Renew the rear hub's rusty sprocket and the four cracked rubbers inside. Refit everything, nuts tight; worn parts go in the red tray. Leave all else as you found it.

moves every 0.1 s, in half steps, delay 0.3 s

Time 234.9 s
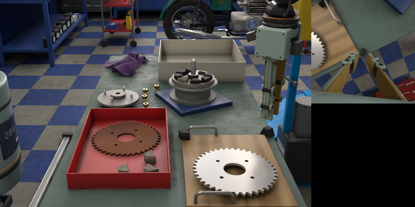C524 R581620505500600500547500588032e489461512

R500510500500416500500
R500508500500416500500
R500510498500416500500
R498512498500418500500
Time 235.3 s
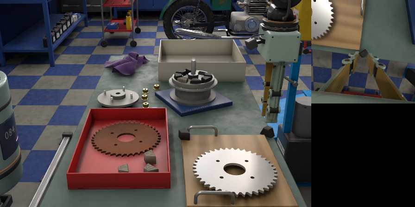C524 R581622505500600500488500599032e490462512

R498520498500438500500
R498532500500470500500
R500538500
R502532500500500498482
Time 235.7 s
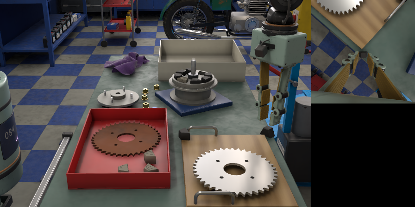C524 R580624504500600500441500581032e490463511

R500520500
hold
R500504500
hold
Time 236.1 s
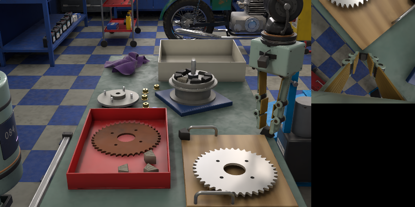C524 R580631504500600500435500576022e493467511

R500504500500500500492
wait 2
R493484509487496510500
R486468516473492520500
R483468521454488531500
R483484519445486537500
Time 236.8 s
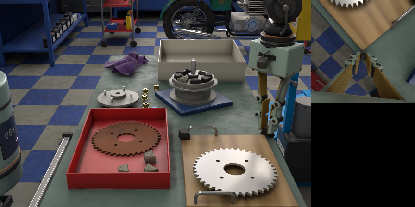C524 R580631504500600500435500576020e493467512

R483500519439486541500
R483502519440486543500
R485506518444486543500
R485508518448488544500
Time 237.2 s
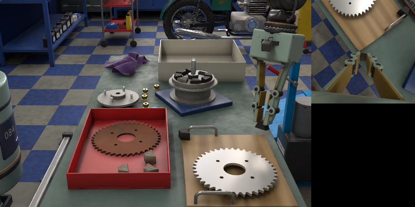C524 R577626508484596477429505570020e497472525

R484512515452490542500
R488514512453490539500
R487516510455492539500
R490524512461492534500
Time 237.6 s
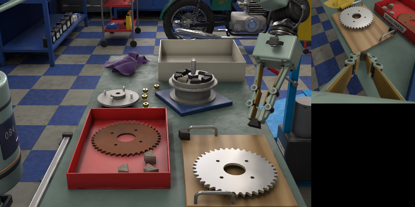C524 R573627512461571441420506560020e511505548

R491530509466494529500
R495526505478496517500
R498520502489498508500
R498508498
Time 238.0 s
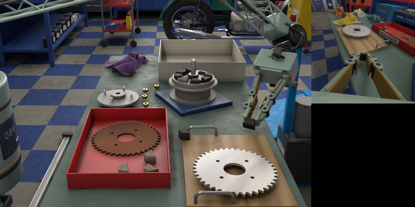C524 R572630514452546425417502555020e515527556

R500504500
hold
hold
R500502500500500500523
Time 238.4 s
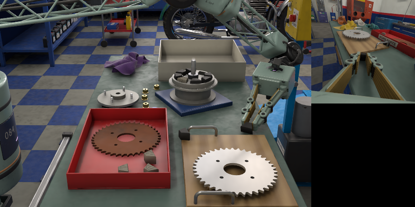C524 R571634515450534420416500554020e517541559

hold
hold
hold
hold
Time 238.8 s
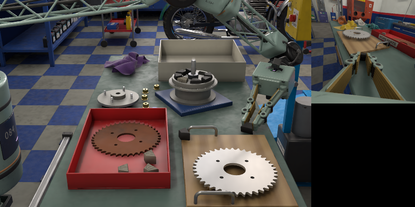C524 R571634515450534420415500553022e517541559

hold
R500498500
R503488504
R503478506
R505472509
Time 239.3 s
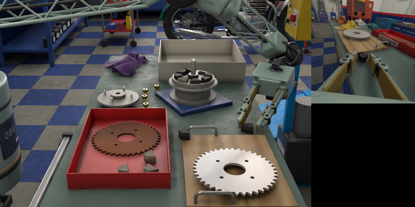C524 R571634515450534420415500553044e517541559

R505472507501502496500
R505470505504510475500
R500466502507518452494
R498464500509524440500
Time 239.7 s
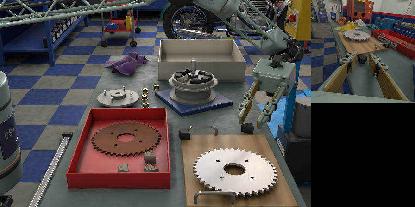C524 R572630516450534420415501553044e516538559

R498468500513528437500
R497470496517534437500
R495472493519538439500
R494476489521542438500
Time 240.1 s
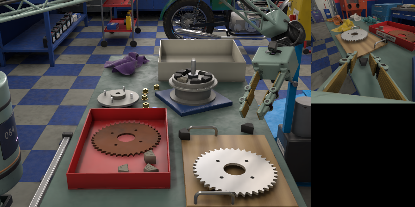C524 R572624516454549426424521561042e513520557

R494482487525548440500
R492482487528552441500
R492488485530556445500
R492492487531558449500
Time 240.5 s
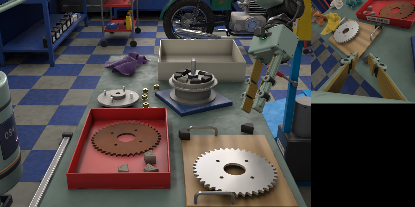C524 R571619515466576444461542582038e502484544

R494498487534558455500
R495502491538560458500
R495506493541562464500
R497506492538556470500
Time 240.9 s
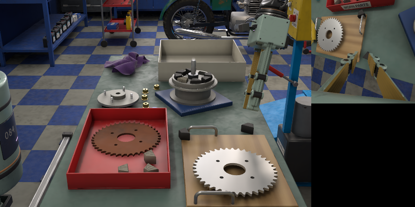C524 R569617512482594470511532594038e490463529

R501506494524534482500
hold
hold
hold
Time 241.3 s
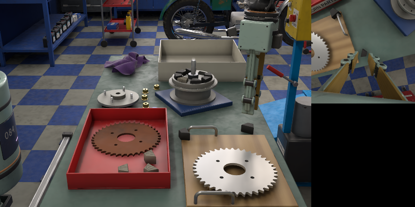C524 R568618511498600495550505587038e483454518

hold
hold
hold
R498502502
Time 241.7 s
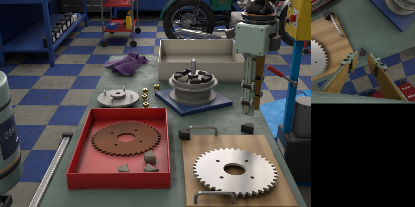C524 R568618510501600499554500584038e482453515

hold
hold
hold
R500526498
R502548498
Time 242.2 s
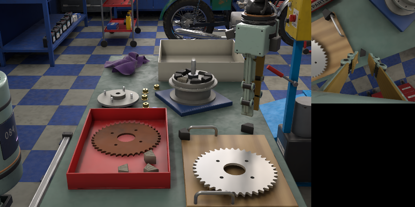C524 R568619511500600499554500584038e482453515

R502556498
R500540500
R498528500
R500528500
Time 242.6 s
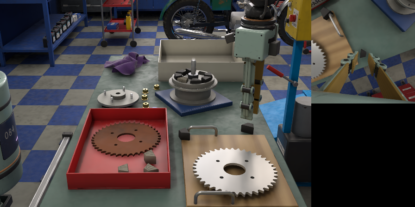C524 R568625510500600499554501584038e486457515

R500520500
hold
hold
R500498500502500500476
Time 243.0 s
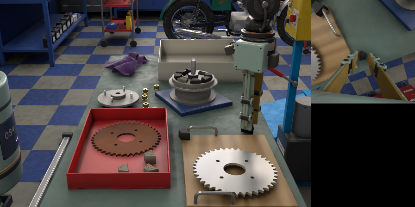C524 R568631510500600499554501584038e488460515

hold
hold
hold
hold
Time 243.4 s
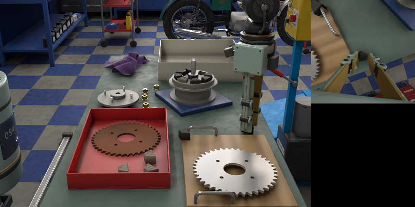C524 R568631510500600500554500584036e488460515

hold
hold
hold
hold
